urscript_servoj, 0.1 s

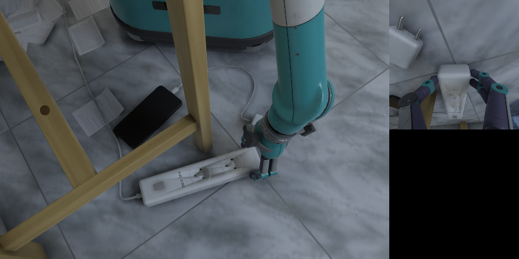R joints -30 98 50 -38 42 13, 485 170 28, 12 -24 -96, 88 48 -1, 53, tips 0 -34 122, 10 33 123, -10 33 123. Torso joints 11. Camera 722 144 688, -39 -14 -91, -18 98 -7
servoj([-0.5151, 1.7046, 0.8753, -0.6705, 0.7317, 0.2291])
rq_move(128)
set_thumb([0.000, -0.034, 0.122])
set_index([0.010, 0.033, 0.123])
set_middle([-0.010, 0.033, 0.123])
set_torso([0.011])

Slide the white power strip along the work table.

servoj([-0.5301, 1.5951, 1.0239, -0.6770, 0.6868, 0.2870])
rq_move(110)
set_thumb([0.000, -0.038, 0.122])
set_index([0.010, 0.038, 0.123])
set_middle([-0.010, 0.038, 0.123])
